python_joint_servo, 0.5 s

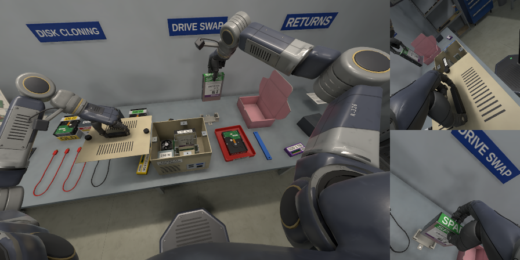R joints 35 105 -89 67 82 -67 38, 664 -198 1125, 0 0 -100, 100 -2 0, 20, tips 15 30 124, 24 65 125, 6 65 125, -10 42 56, -22 42 51. L joints 55 70 -60 84 101 -102 -61, 459 236 1042, 0 0 -100, 3 100 0, 44, tips 15 -7 124, 15 -86 126, 6 -45 63, -10 -43 56, -22 -42 51. Torso joints 602. Base. Head -10 52. Camera 110 -13 1455, 60 -11 -79, -17 -98 0
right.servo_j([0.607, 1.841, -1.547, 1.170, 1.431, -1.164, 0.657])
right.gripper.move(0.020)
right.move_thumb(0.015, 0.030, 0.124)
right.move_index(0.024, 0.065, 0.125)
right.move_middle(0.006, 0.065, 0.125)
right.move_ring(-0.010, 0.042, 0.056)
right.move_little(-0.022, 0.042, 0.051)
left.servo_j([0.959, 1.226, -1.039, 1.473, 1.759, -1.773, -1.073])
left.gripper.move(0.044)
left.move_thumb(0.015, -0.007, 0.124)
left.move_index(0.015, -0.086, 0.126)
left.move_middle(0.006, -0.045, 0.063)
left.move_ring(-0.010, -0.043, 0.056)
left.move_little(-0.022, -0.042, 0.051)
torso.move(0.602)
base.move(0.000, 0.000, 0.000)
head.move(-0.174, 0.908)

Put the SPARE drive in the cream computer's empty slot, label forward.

right.servo_j([0.643, 1.823, -1.354, 1.554, 1.287, -1.416, 0.966])
right.gripper.move(0.005)
right.move_thumb(0.017, 0.056, 0.114)
right.move_index(0.022, 0.050, 0.120)
right.move_middle(0.005, 0.052, 0.119)
right.move_ring(-0.010, 0.043, 0.056)
right.move_little(-0.021, 0.041, 0.052)
left.servo_j([0.959, 1.228, -1.037, 1.475, 1.761, -1.774, -1.071])
left.gripper.move(0.028)
left.move_thumb(0.016, -0.025, 0.123)
left.move_index(0.016, -0.069, 0.125)
left.move_ring(-0.010, -0.044, 0.055)
left.move_little(-0.022, -0.041, 0.051)
head.move(-0.173, 0.907)
